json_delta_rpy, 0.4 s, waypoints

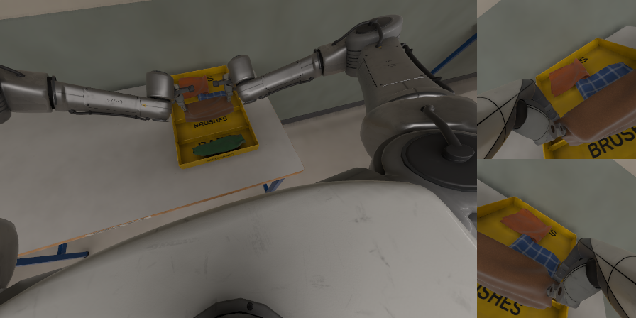R 687 -157 911, 1 7 -100, 100 -8 0, 0, tips 17 39 134, 18 54 135, 7 49 68, -11 46 60. L 693 53 912, 0 -7 -100, -100 -3 0, 0, tips 17 -41 135, 18 -54 135, 7 -48 68, -11 -47 60. Base. Camera 116 -20 1458, 41 -14 -90, -31 -95 0

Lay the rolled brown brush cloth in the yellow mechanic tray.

{"right": {"position": {"x": -4.4, "y": -0.7, "z": -12.0}, "rotation": {"roll": -0.1, "pitch": 0.1, "yaw": -0.7}, "thumb": {"thumb_x": 6.0, "thumb_y": 42.8, "thumb_z": -23.0}, "index": {"index_x": 8.8, "index_y": -40.2, "index_z": -26.8}, "middle": {"middle_x": 0.0, "middle_y": -0.5, "middle_z": 0.4}, "ring": {"ring_x": 0.1, "ring_y": -1.2, "ring_z": 1.1}}, "left": {"position": {"x": -4.4, "y": -0.7, "z": -12.0}, "rotation": {"roll": -0.1, "pitch": 0.4, "yaw": -0.5}, "grip": 0.01, "thumb": {"thumb_x": 6.7, "thumb_y": -45.4, "thumb_z": -25.7}, "index": {"index_x": 9.9, "index_y": 42.0, "index_z": -28.0}, "middle": {"middle_x": 0.0, "middle_y": 0.2, "middle_z": -0.2}, "ring": {"ring_x": 0.0, "ring_y": -0.1, "ring_z": 0.0}}, "base": {"forward": 0.0, "left": -0.2, "turn_left": 0.0}}
